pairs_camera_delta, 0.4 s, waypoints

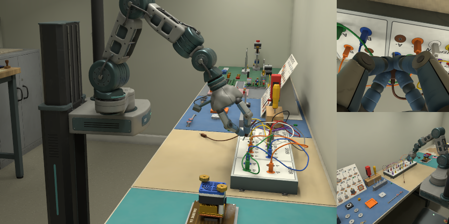R 240 60 1385, 48 88 6, 69 -42 59, 7, tips 0 -7 157, 10 0 157, 0 18 155, -17 0 155. Base. Camera 525, 1 -97 -24

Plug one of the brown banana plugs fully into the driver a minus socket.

position x=+15 y=+38 z=+12 rotation rx=+5.9 ry=+7.0 rz=-3.6 grip=-7 thumb thumb_x=+0 thumb_y=+17 thumb_z=-11 index index_x=-27 index_y=+0 index_z=-19 middle middle_x=+0 middle_y=-23 middle_z=-14 ring ring_x=+22 ring_y=+0 ring_z=-13 | base forward=+0 left=+0 turn_left=+0.0
